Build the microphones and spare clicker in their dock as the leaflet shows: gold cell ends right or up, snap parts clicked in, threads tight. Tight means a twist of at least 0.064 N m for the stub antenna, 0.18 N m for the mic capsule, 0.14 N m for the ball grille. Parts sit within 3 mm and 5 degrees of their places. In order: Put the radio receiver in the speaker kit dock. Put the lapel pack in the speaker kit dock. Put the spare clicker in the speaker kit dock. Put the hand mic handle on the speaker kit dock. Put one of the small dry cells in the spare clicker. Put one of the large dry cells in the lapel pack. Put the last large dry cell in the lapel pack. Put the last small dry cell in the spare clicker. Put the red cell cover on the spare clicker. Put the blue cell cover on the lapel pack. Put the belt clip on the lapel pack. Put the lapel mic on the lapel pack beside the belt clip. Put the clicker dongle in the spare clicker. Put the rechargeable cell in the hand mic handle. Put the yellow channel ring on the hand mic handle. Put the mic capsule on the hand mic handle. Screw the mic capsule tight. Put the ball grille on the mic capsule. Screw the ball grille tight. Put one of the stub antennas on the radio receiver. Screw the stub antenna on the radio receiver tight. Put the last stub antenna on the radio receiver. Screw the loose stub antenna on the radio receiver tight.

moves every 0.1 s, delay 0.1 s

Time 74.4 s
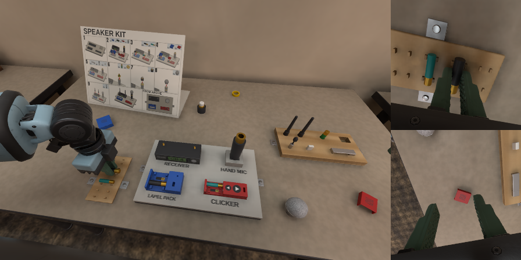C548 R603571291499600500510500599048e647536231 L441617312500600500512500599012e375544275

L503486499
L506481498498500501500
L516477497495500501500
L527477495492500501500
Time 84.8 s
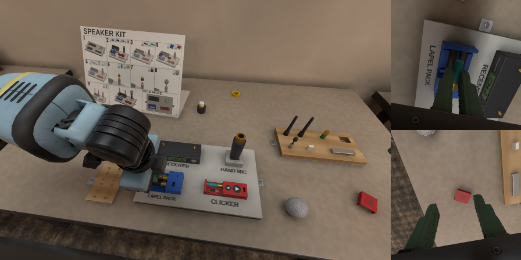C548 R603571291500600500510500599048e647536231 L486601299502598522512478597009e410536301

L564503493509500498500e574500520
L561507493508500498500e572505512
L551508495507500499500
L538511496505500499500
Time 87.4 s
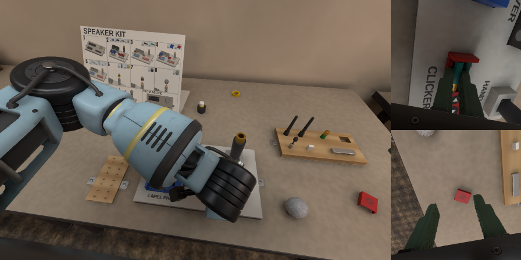C548 R603570291499600500510500599048e647536231 L518612296503593537511463592009e448543307

hold
hold
L500500500500500500510
L500500500500500500507
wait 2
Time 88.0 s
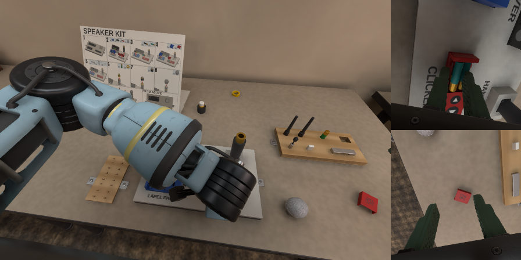C548 R603570291499600500510500599048e647536231 L518612296503593537511463592016e448543307

L500499500
L500496499
L500494498
L500493497
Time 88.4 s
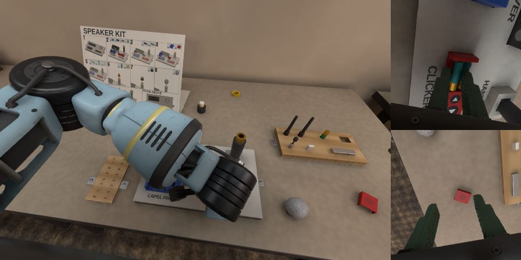C548 R603570291499600500510500599048e647536231 L518611296503593537511463592016e448542307

L500494498497500500500
L500496499490500501500
L500499501483500502484
L500500502480500502500
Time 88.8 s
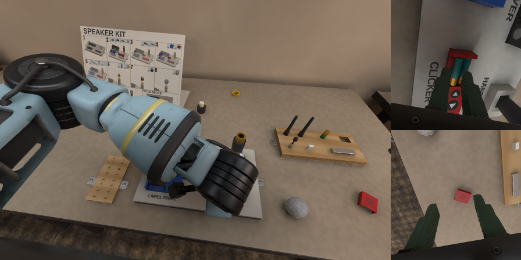C548 R603570291499600500510500599048e647536231 L518609295502596527511473596016e445542308

L500501502481500502500
L500501502486500501500
L500502501491500500500
L500505500
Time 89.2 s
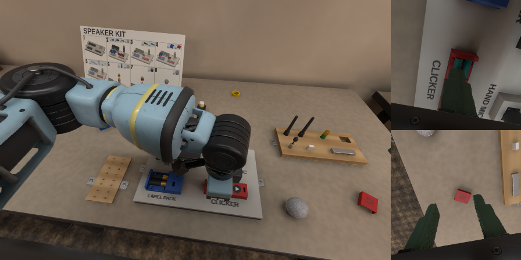C548 R603570291499600500510500599048e647536231 L518609296500600503511497599000e442546308

L500507500499500501500
L500509500
L500509500
L500507500
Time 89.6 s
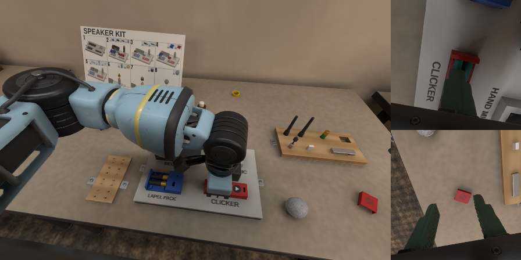C548 R603570291499600500510500599048e647536231 L518611296500600501511499599000e443548308

hold
hold
R504507500499495500508 L500500500
R508516500499489500500 L498494500
R514528500500480500500 L491484501e489487501
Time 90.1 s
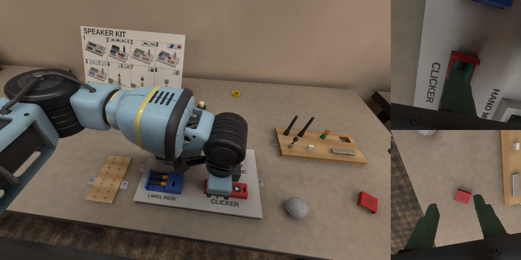C548 R604572291499600499505501600056e648537230 L518611296499600501511500599000e442547308

R519539500501472500500 L482476503
R524550499500464500500 L470471507
R526556500500460500500 L459471509
R525553500500462500500 L449472510
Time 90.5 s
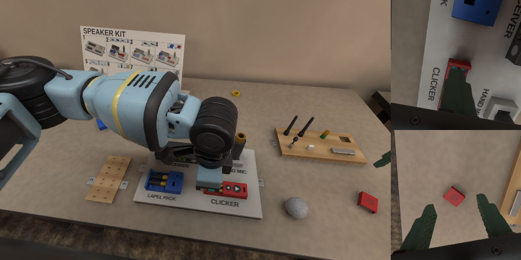C548 R613591291499600499460500592056e649542223 L508600298500600501511499599000e429540307

R522544499500467500500 L443474510e441486486
R516532499501476500500e501503493 L441476511e440487480
R509519500501485500500 L441477511e442489475
R504508501 L440477512e444490470
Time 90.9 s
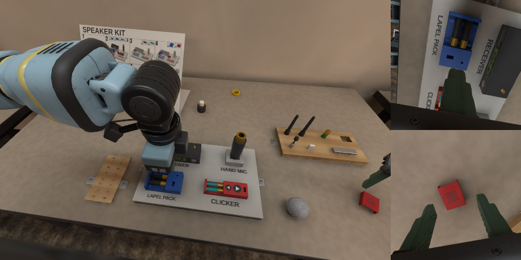C548 R621608291498600500426499567056e649545220 L484589302500600501511499599000e403534298

R501504499500498500500 L439479512e447495466
L439478512e450497463
L439479512e455499460
L438480512e460500459
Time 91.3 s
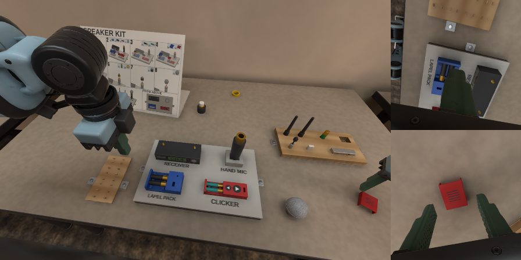C548 R622610291498600500423499564056e650545220 L457580307500600501511499599000e381533282

L440481512e467501461
L446484511
L454487509
L468491507
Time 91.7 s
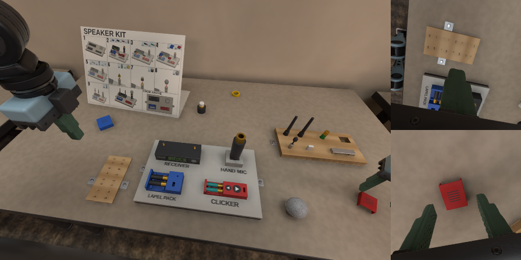C548 R622610291498600500423499564056e650545220 L433572311500600501511499599000e370534266

L480494504
L490497502500500500500
hold
hold
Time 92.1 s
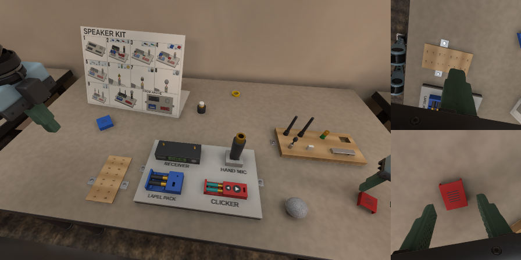C548 R621610291498600500423499564056e649545220 L425570312500600501512499599000e368535263

hold
R500506500500499500500
R501513499500498500500
R501518498499498500500
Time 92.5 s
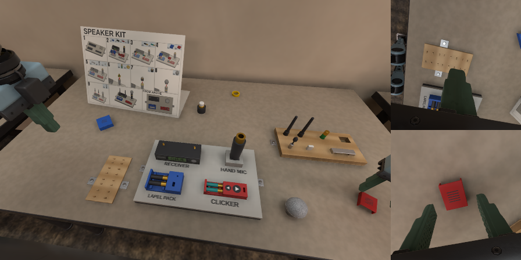C548 R622612291498600500423499563056e649545220 L425570313500600501511499599000e368535264

R500519499
R500517500500499500500
R501511500
R500505499
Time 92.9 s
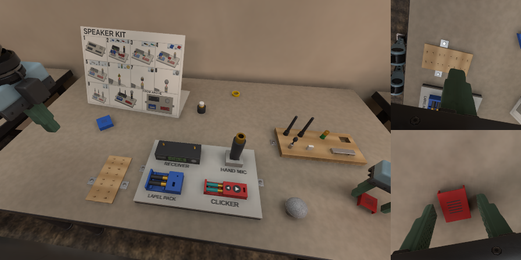C548 R622619290498600499421499562056e649547221 L425570313500600501511499599000e368535263

hold
R500500500
R500500500500500500460
R500500500500500500460
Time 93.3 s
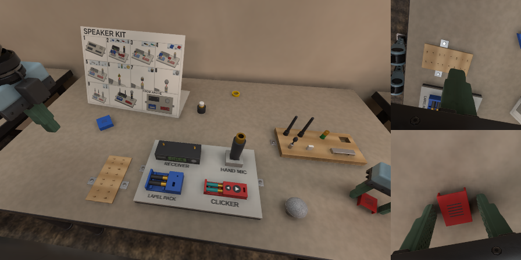C548 R622620290498600499421499562056e649547221 L425570313500600501511499599000e368535264

R500500500500500500460
R500500500500500500461
hold
hold
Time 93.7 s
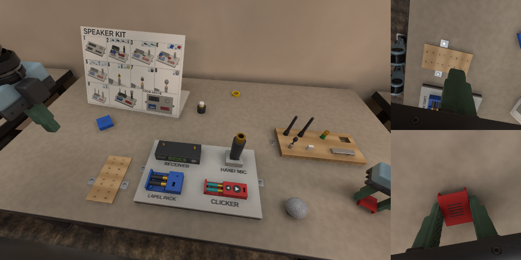C548 R622620290498600499421499562035e649547221 L425570313500600501511499599000e368535264

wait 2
R500496500
R499491500
R493485501500502500500
R485480502500505500500
R471478503500508500500
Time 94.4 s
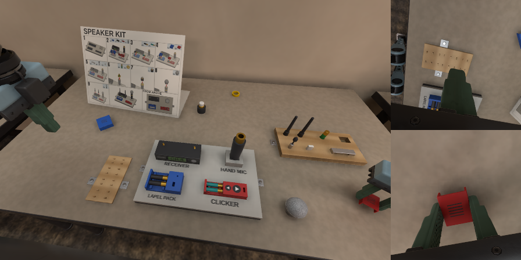C548 R620615290498600500423499564035e649546221 L425570313500600501511499599000e368535264

R458478503500511500500
R447480504500514500500
R439483505500517500500e491498539
R435486505499518500500
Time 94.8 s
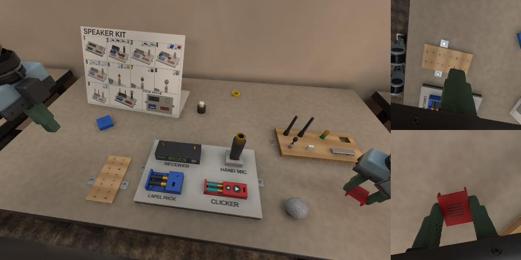C548 R600606291499600500436499576035e647546233 L425570313500600501511499599000e368535264

R434487505499519500500
R434490505500519501500
R434492506500519501500e470498554
R433495505500519501500
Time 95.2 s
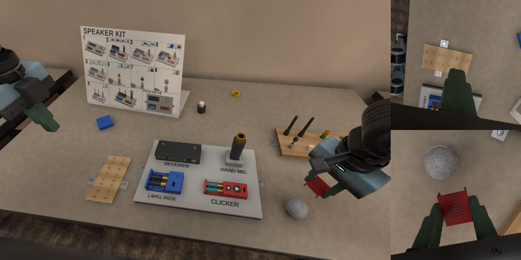C548 R572601293499600499459501591035e636546256 L425570312500600501511499599000e368535264

R434496505500518500500
R434498505500518500500
R434500506501519501500
R438504505501518501500e450502536
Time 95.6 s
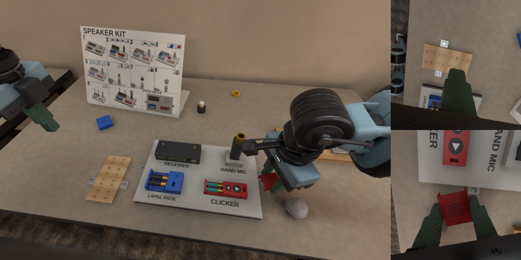C548 R544599295500600498485502599035e615547277 L425569312500600501511499599000e368535264

R443507504500516501500
R454511504500513500500
R467515503500510500500
R483515501
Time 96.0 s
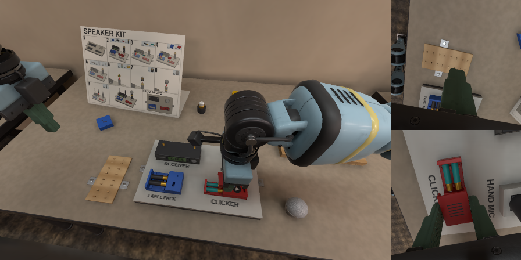C548 R521603296500600498507502600035e596550287 L425570312500600501511499599000e368535264

R494511500501502501500
R499506500
hold
hold
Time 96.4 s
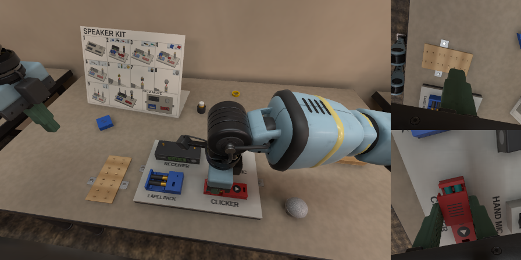C548 R518607296499600499511501599035e595551288 L425570312500600501511499599000e368535264

R500500500
R500501500500500499500
R501503500499500496500
R502504500499500493500
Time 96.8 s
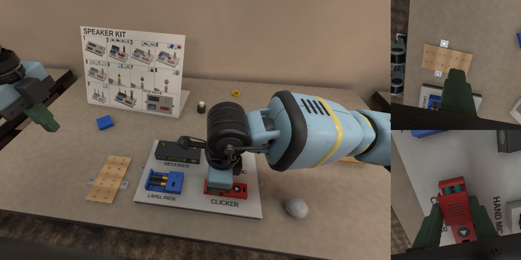C548 R519608296502600499511501599035e594551288 L425570312500600501511499599000e368535264

R501504500499500494500
R500504500500500496500
R500504500500500498500
R500504500
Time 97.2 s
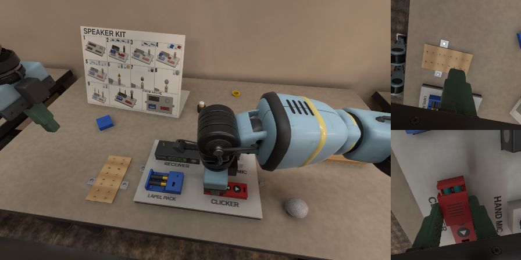C548 R519610296508600498511501599035e590551289 L425570312500600501511499599000e368535264

R499503500
R497502500
R498502500500500502500
R499502500501500505500
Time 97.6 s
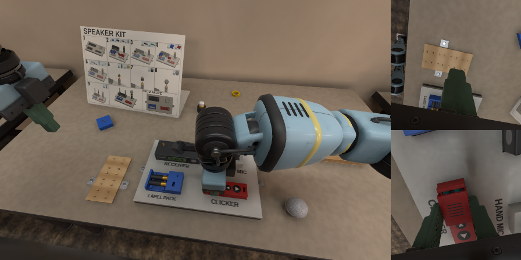C548 R518611296508600498511501599035e590552289 L425570312500600501511499599000e368535264

R500503500501500506500
R500503500501500506500
hold
hold
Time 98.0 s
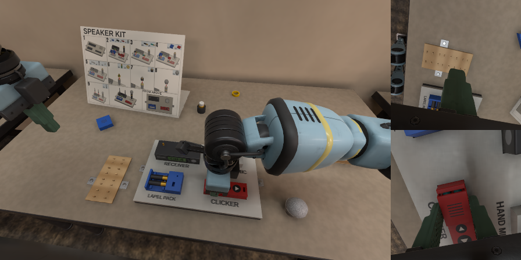C548 R518612296500600499511501599035e594554287 L425570312500600501511499599000e368535264

hold
R500503500
R500506500
R500507500
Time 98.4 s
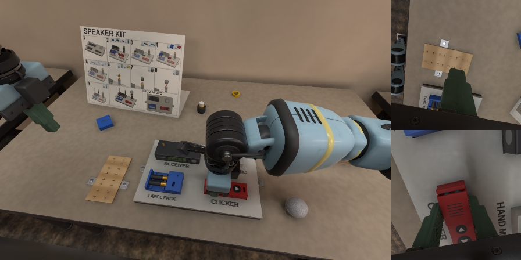C548 R518613296500600499511501599035e594554287 L425570312500600501511499599000e368535264

R500506500
R500506500
R500508500
hold
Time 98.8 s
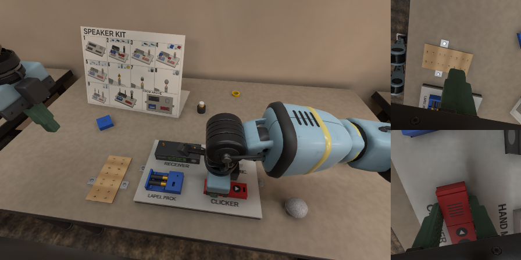C548 R518614297500600500511500599035e594555287 L425570313500600501511499599000e368535264

R500508500
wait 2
R500504500
R500501500499500500514
hold
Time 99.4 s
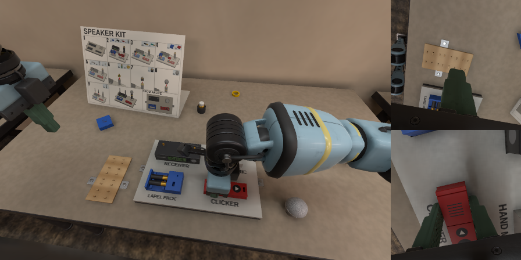C548 R518614296499600499511501599039e595555287 L425570312500600501511499599000e368535264

hold
hold
hold
hold
R500495500 L499504506500498500540
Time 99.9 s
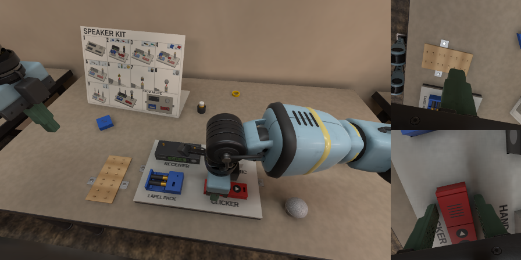C548 R518614296500600498511502599049e594555287 L425570312500600501511499599000e368535263

R501488500 L498509512500495500540
R503480500 L496517521500492500540
R508474500 L495523530500489500540
R518470499 L493530538500485500540e509504516
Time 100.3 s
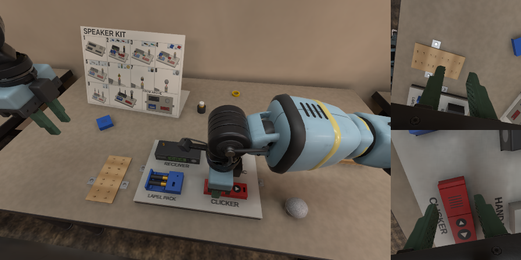C548 R520606296500600499511501599049e596551287 L423576321500600500500500600045e370536267

R530468498e527478490 L492535545500482500531e514505518
R542470497 L491536548501481500500
R551473496500500500500 L491537548501481501500
R557476495 L491537548501481501500
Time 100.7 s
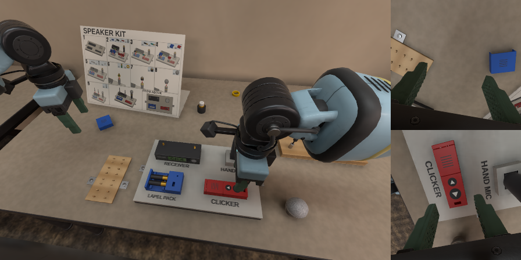C548 R537593295499600499511501599049e612543279 L419591341500600500472500596076e377539277

R558477495 L492536547501481500500
R559478495 L492532542501483500500
R559478495e539490456 L493527535501487500500e524508522
R560479495e536491453 L496519525501491500500
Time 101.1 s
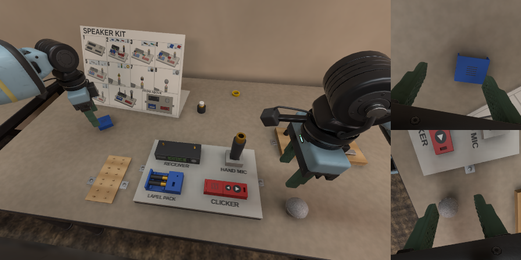C548 R562583293499600499511501599049e632539262 L416606359500600500450500587076e387545287

R560480495e530492453 L498511516501494500500
R560481495 L499506507
R559482495
R553485496 L499500500500499500500
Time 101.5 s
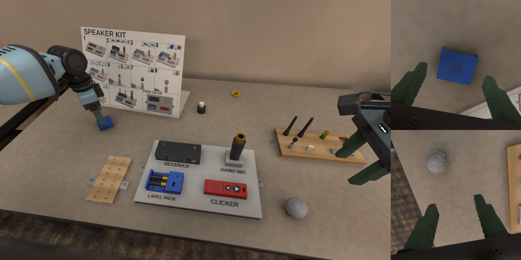C548 R588575292499600499511501599049e644538242 L415609363500600500446500584076e391546290

R544488496
R531491498
R519495499
R509498500
